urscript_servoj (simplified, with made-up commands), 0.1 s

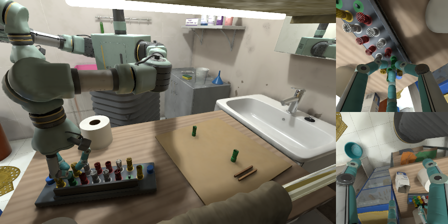R joints 105 25 -84 104 -116 123 128, 449 -82 202, 0 0 -100, 0 100 0, 142, tips 0 -82 147, 71 41 147, -71 41 147. L joints 88 31 -82 66 -134 117 25, 618 249 77, 0 0 -100, 87 50 0, 19, tips 0 17 145, 16 -9 146, -15 -8 146. Torso joints 265. Base. Camera 784 590 413, -81 -32 -48, -38 92 3
right: servoj([1.8346, 0.4446, -1.4604, 1.8154, -2.0270, 2.1413, 2.2362])
right: rq_move(0)
right: set_thumb([0.000, -0.082, 0.147])
right: set_index([0.071, 0.041, 0.147])
right: set_middle([-0.071, 0.041, 0.147])
left: servoj([1.5437, 0.5471, -1.4379, 1.1584, -2.3333, 2.0506, 0.4361])
left: rq_move(221)
left: set_thumb([0.000, 0.017, 0.145])
left: set_index([0.016, -0.009, 0.146])
left: set_middle([-0.015, -0.008, 0.146])
set_torso([0.265])
set_base([0.000, 0.000, 0.0000])

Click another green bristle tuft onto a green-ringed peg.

right: servoj([1.8348, 0.4442, -1.4600, 1.8162, -2.0271, 2.1415, 2.2371])
left: servoj([1.5465, 0.6827, -1.4289, 1.3704, -2.3251, 2.0833, 0.4958])
left: rq_move(217)
left: set_thumb([0.000, 0.019, 0.146])
left: set_index([0.017, -0.009, 0.147])
left: set_middle([-0.016, -0.009, 0.146])
set_base([0.000, 0.000, -0.0001])
